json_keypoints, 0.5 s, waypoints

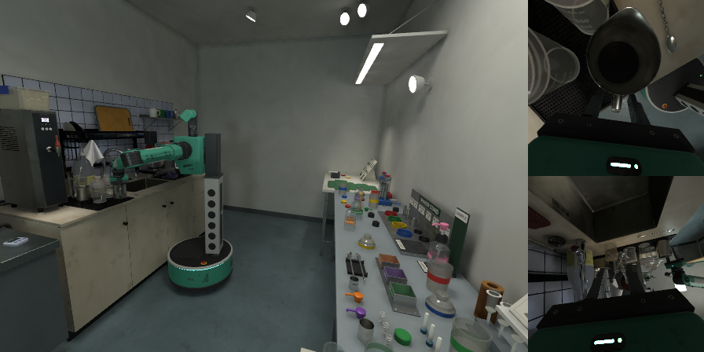R 615 -220 256, 32 75 -58, -92 39 -1, 36. L 479 344 114, 12 -17 -98, -81 -58 0, 45. Base. Camera -623 1944 605, 4 -98 -20, -100 -5 4
{"right": {"points": [576.4, -310.2, 324.8, 641.0, -231.0, 256.0, 589.3, -209.1, 255.5]}, "left": {"points": [464.4, 363.3, 231.8, 452.1, 324.6, 114.3, 505.0, 362.4, 114.3]}, "base": [0.0, 0.0, 0.000]}

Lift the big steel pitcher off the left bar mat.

{"right": {"points": [576.4, -310.2, 324.7, 641.1, -231.0, 256.0, 589.4, -209.1, 255.5]}, "left": {"points": [463.9, 363.5, 222.4, 468.0, 336.4, 104.9, 488.4, 351.0, 105.0]}, "base": [0.0, -0.1, 0.000]}
